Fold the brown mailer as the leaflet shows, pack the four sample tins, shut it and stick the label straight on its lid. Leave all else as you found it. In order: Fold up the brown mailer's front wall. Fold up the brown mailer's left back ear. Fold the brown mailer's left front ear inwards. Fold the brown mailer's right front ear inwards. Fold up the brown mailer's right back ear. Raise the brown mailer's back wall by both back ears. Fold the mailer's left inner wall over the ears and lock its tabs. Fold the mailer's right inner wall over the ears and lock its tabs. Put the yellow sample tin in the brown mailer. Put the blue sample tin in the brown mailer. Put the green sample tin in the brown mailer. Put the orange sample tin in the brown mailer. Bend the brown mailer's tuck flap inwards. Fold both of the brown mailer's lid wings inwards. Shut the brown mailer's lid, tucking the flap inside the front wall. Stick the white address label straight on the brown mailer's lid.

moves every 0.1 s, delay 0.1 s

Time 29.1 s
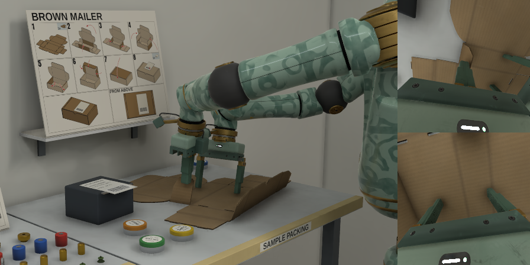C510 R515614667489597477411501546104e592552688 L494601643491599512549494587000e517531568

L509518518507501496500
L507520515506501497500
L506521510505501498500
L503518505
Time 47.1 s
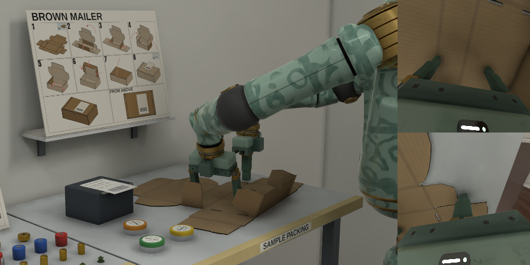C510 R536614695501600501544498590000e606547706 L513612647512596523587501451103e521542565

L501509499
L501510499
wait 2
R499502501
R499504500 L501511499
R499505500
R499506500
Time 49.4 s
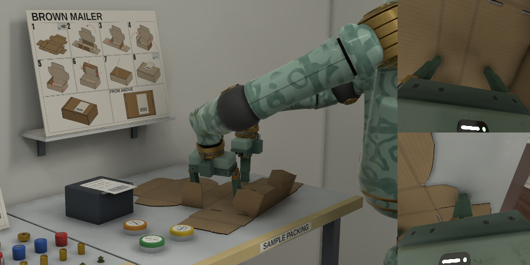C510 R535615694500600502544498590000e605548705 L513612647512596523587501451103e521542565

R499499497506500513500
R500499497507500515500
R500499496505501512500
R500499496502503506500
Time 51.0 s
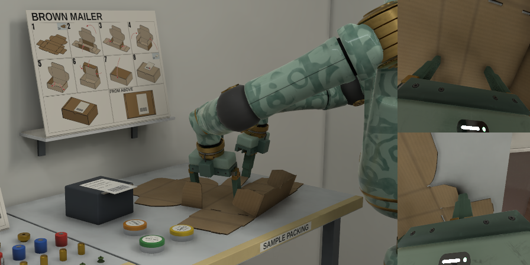C510 R535612693485598512554498584000e612549708 L513612647512596523587501451103e521542565

R497499498489499502500
R497498498480499505500
R497496497481499507500
R496493496487499506500
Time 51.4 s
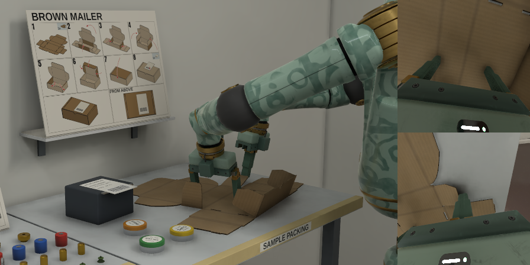C510 R535611693481598495553515584000e615549709 L513612647512596523587501451103e521542565

R495491494493500504500
R494490492
R493489489
R491489485
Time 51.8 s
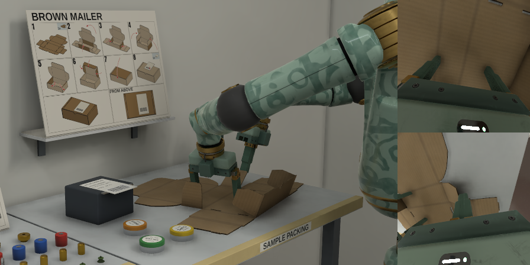C510 R534607691476596486552525582000e618549711 L513612647512596523587501451103e521542565

R488489481503499498500
R487489480508498495500
R486492478513497493500
R485496477515496492500
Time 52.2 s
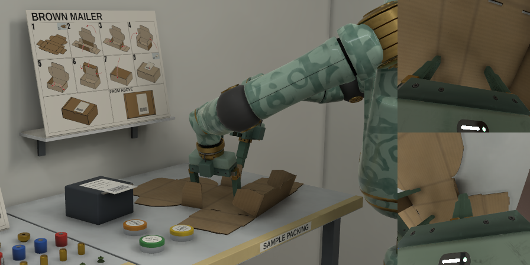C510 R529602683480598493551516585000e610547709 L513612647512596523587501451103e521542565

R485501477508497496500
R486506478498498501500
R488513480493498504500
R489518483493499504500
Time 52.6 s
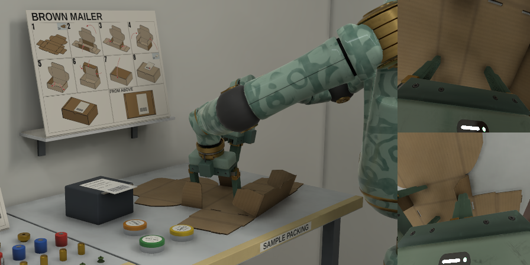C510 R523603673484599499548509587000e599547701 L513612647513596523587501451103e521542565

R491521487494499504500
R493521491496499503500
R497518495
R499514498499500501500
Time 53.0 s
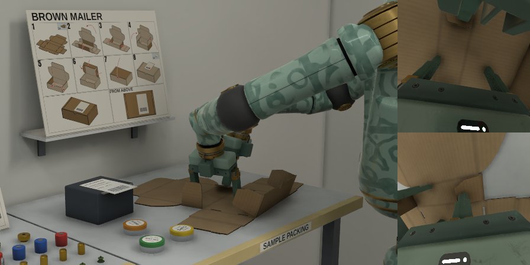C510 R520611668480598492546517587000e599551697 L513612647512596523587501451103e521542565

R499509499
R500505502500500499500
R506487511504501497500
R512466522508502495510
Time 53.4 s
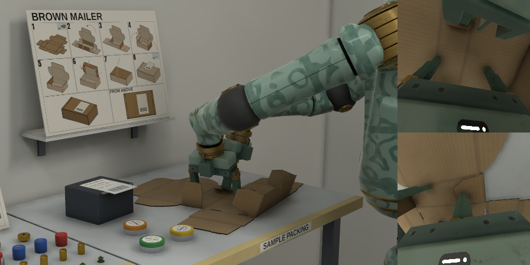C510 R520612668480598492546517587000e599552696 L513612647513596523587501451103e521542565

R514455530507502493507
R512462532504502490519
R499480522499501486500
R486496511494500481500
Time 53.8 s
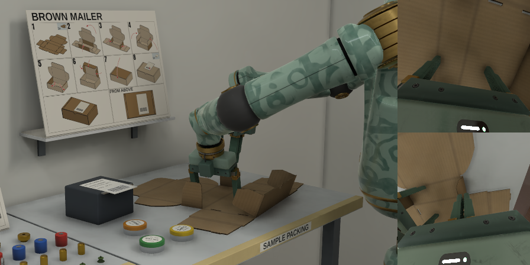C510 R525597679491600500549504587019e599544704 L513612647512596523587501451103e521542565

R482507503492499480494 L501505499
R490523499495499487500 L501484499
R500534498 L501460499
R504525498 L501442500
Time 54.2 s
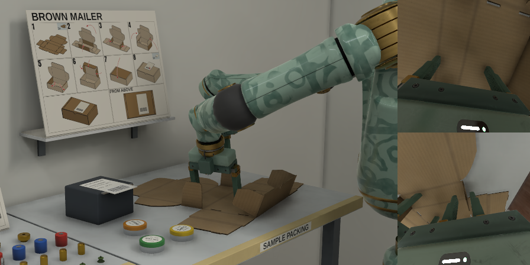C510 R520603680514599491549501587029e585539692 L513608646513596523587500451103e520541564

L500444498498497499490
R501501500500500500475 L496462495494486498500
R501500500501500501500 L493481492491476497489
R502498499504500508500 L492492491489472497500
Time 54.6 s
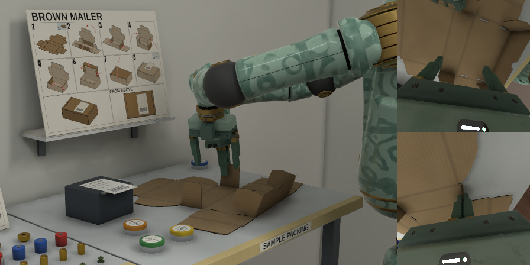C510 R521607680513599492549501587002e585541690 L513589645511597520593497464083e514530562

R505496498508500514500 L492497490489471497490
R507495497510500517500 L492499491489471497500
R507495496510500517500 L491500490490471497489
R507496496509500517500 L491500490490471497500
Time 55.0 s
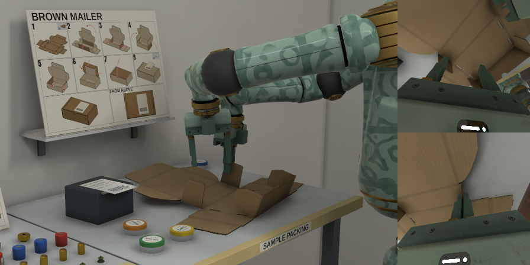C510 R523605679494600504549500587002e593544698 L509588641510599509599490507062e513524564

R507497496510500518500 L492500490489471497490
R507497496510500518500 L493500491489471497500
R508498496510500518500 L493500490489471498489
R508499496510500518500 L492500490490471498500
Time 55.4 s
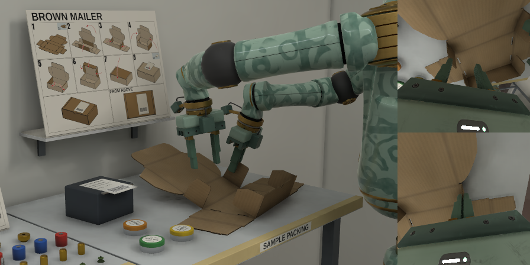C510 R525603678469594517549500587002e604548704 L505588636513599498586490550041e514521567

R507500496509499516500 L493500491490471497490
R505501497505499510500 L493500491489471497500
L493500492490473497500
L496501495494484498500
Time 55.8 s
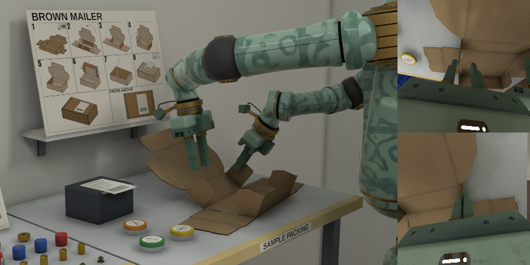C510 R527602676452584526548501588002e611552706 L502588632520597490556497583030e514518571

L498500498498495500500
hold
hold
L502515498499500498496
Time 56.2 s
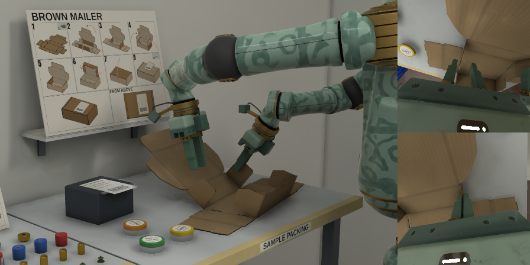C510 R527602676452584526548501588002e612552706 L501588632522597488548500588030e515518572

L504530496498501496494
L506533495498501497500
L506525496e504511503
L504514497500500500500
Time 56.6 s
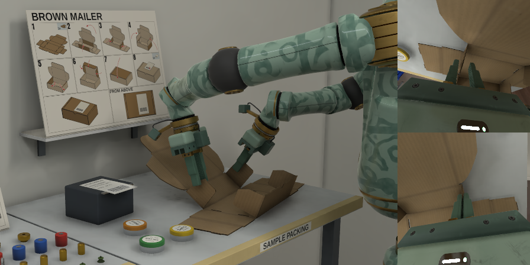C510 R527602676452584525548501588002e612552706 L503599630526596486549500587024e517524575

L501504499500500500476
L500500500
hold
hold
R501503500500500500524
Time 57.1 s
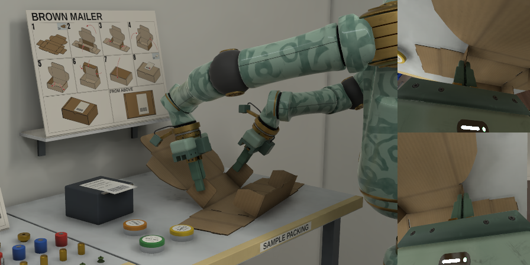C510 R527602676452584526548501588002e612552706 L504602630526596486549500587002e518525575

hold
hold
R500499500
R502496499501500500505
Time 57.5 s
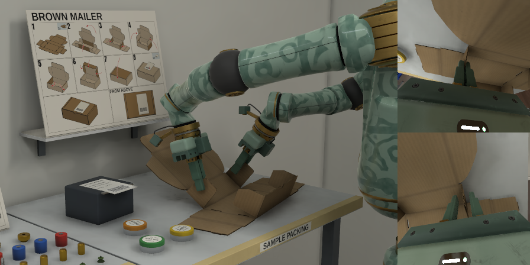C510 R528603676452584525548501588026e612552706 L504601630526595485549500587002e518525575

R512481493501497499500
R521467487501492497509 L500500500501500502500
R522471486502483493500e503483514 L502500498504500508500
R517484488503475489508 L505500497508500514500
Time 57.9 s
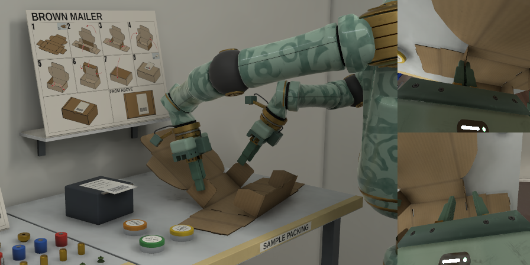C510 R533594673452585522540498591040e613550708 L504601630524596486549500587002e518525575

R513493490504471487500 L506500495510500516500
R511497491504470487509 L507501495510500516500
R511498492503469487500 L507501496509500517500
R511499493503470487508 L508502497509500517500
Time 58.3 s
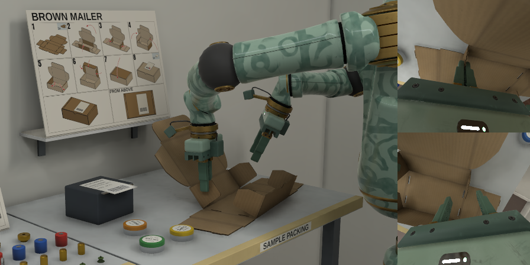C510 R539591669462592509498489599057e613543713 L506602628501600500549500587002e512521562

R511499494503470488500 L507502496509501516500
R511499493503470488508 L507503496509501516500
R511499494504470488500 L506504496509500517500
R511499494504470487508 L507504496509500517500
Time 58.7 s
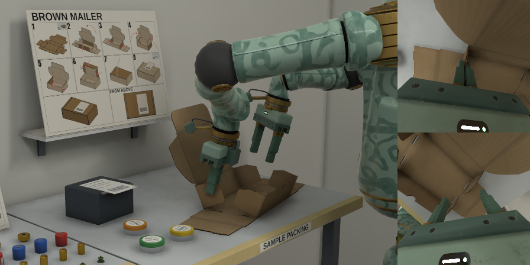C510 R543591666477597499453490588073e611539714 L509602627477596513549500587002e511520554

R511501495504471487500 L506504496509500516500
R510502495503472488505 L506505497509500516500
R508509497503476490500 L505506497509500517500
R505516499502481492500 L504505497508500516500e505518499
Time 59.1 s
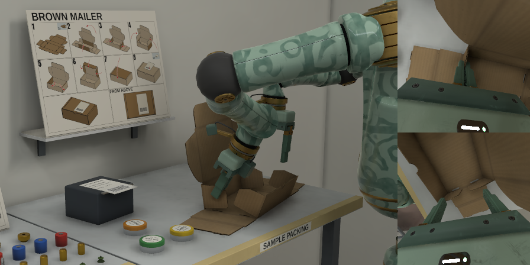C510 R548591664495600498420497560086e606535713 L512604625455586525549499587002e511525551

R503512500501490496500 L503504498505500510500
R501504500
R500500500500500500500
hold
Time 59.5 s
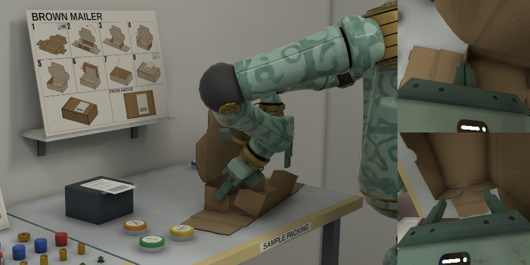C510 R549595664500600499413501549086e604537711 L513605625445578531549500587002e513530550

R501501499
R502506500501500500500
R504511501501499501500
R503511500
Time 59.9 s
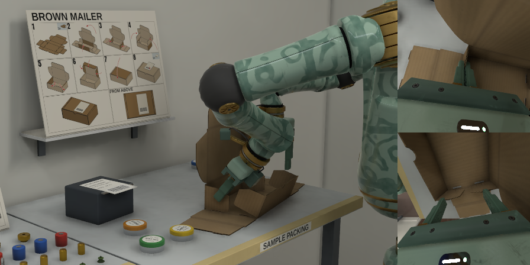C510 R549597664501600500413501549086e604538711 L513605625445578531549500587002e513530550

R501510500
R499511500
R499511501501500500494
R498510502
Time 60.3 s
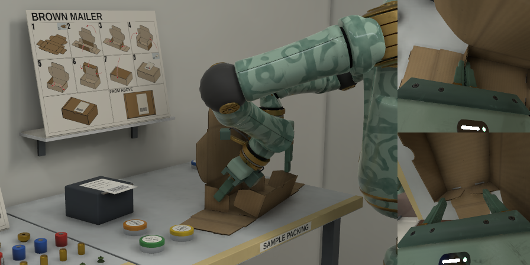C510 R549598664501600499412501548085e604539710 L513605625445578531549500587002e513530550

R498510502501501501489
R499509501
R499508501501500501494
R498509501
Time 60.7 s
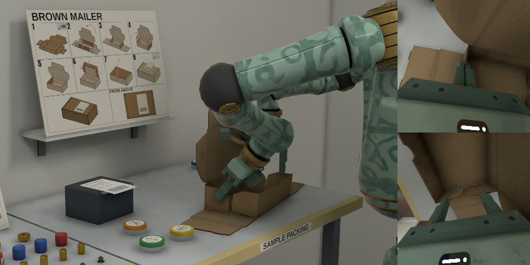C510 R547600665501600499413502548065e603539710 L513605625445578531549500587002e513530550

R498508501501500501494
R499508500
R500508500
hold
hold
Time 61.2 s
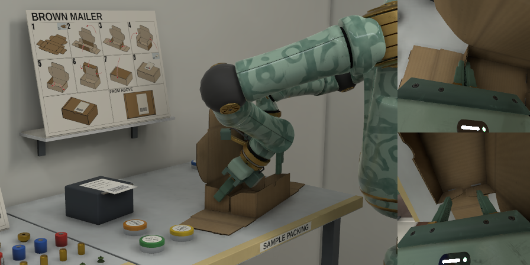C510 R547600665501600500412500548059e603540709 L513605625445578531549500587002e513530550

L499500500500500500524
R500509500
hold
hold
L504489499497500496500
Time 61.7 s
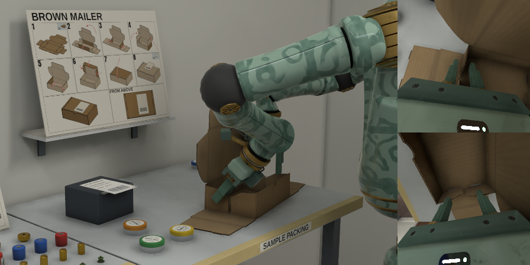C510 R547600665501600500412501548059e603540709 L513605625445577531549500587026e513531550

L511471495494500489500
L512463485490500483495e489461489
L507470471487500479500e491460479
L497482459487500479486e495468464
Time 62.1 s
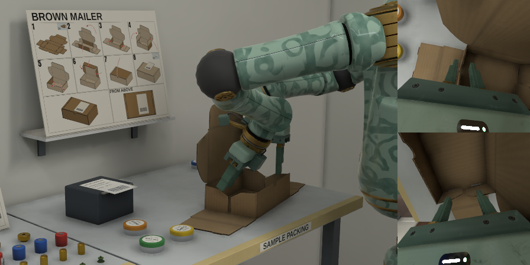C510 R547600665501600500412501548059e603540709 L517596621456586524549500587024e510522548

L485493451489500481500e500479453
L476501448489500482490
L469507450488501480500
L471520459489502482500
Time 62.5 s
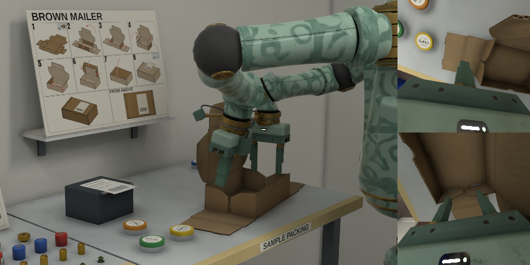C510 R547600665501600500412501548059e603540709 L512591602482598509549501587000e510512531

L478537470493504490500
L488546482497504496500
L495542491
L498529497
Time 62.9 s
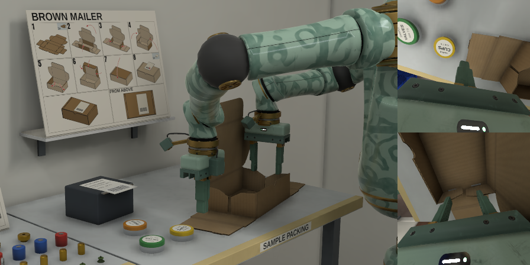C510 R547600665501600500412501548059e603540709 L503605589499600499553501585000e512517525

L499514500
hold
hold
hold
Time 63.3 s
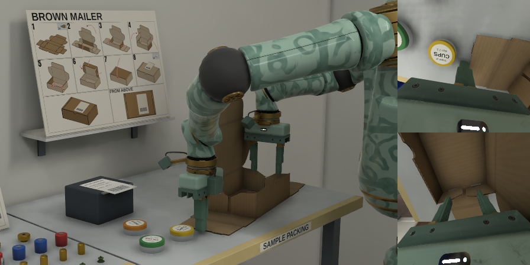C510 R547600665501600500412501548059e603540709 L503612588499600499554501584000e512522526

hold
hold
L499500501
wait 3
L499502500
L499504500
L499506500
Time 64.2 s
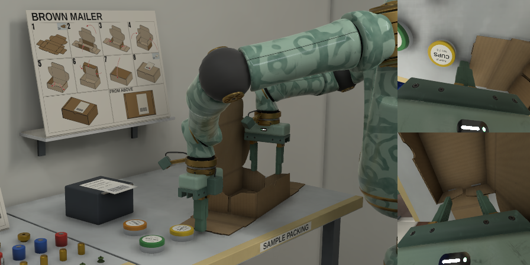C510 R547600665501600500412501548059e603540709 L502613588499600499554501584000e512522527

L499506500
L499506500499499500500
L499500500500500500500
hold
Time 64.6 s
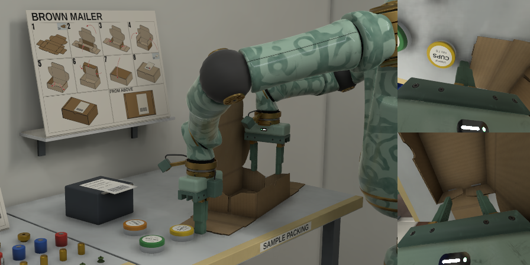C510 R547600665501600500412501548058e603540709 L502614588499600498553502585000e512523527

L499501501500500500500
hold
L500500501
hold
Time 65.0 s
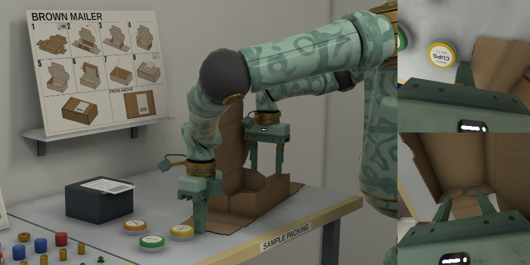C510 R547600665501600500412501548058e603540709 L502614588499600499553502584000e512523527

hold
R500510500 L501500502
L502500503
L501500503
L501501503
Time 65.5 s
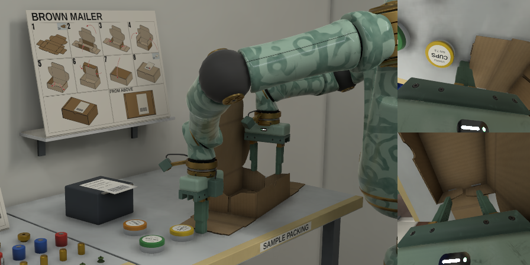C510 R547600665501600500412501548058e603540709 L503614589499600499554502584000e512523527

L501501503
L501500504501499501500
L502500503504499506500
L502499502507500511500
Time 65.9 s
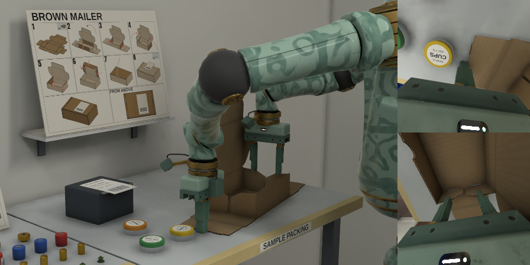C510 R547600665501600500412501548058e603540709 L503614589498600499553502585000e512523528

L503499501509501513500
R500509500 L503499501509500512500
L502499502506497506500
L502499502502494501500
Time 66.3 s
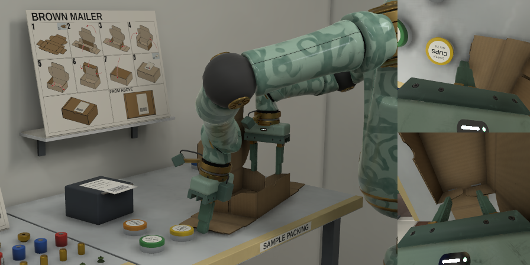C510 R547600665501600500412501548058e603540709 L503613589480598509552503585000e514524521

L501500502500493500500
L501499502500494499500
L500496502499497495500
L500493503497499492500
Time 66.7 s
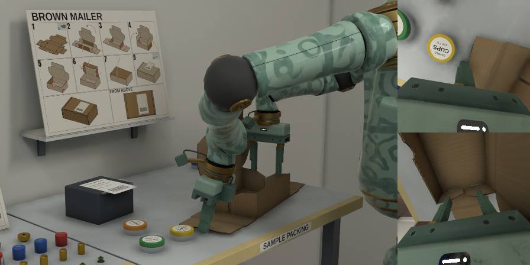C510 R547600665501600500412501547058e603540709 L504613589478597508544502590000e514524521

L500490504496500490500
L500489504496500491500
L499492503498500494500
hold
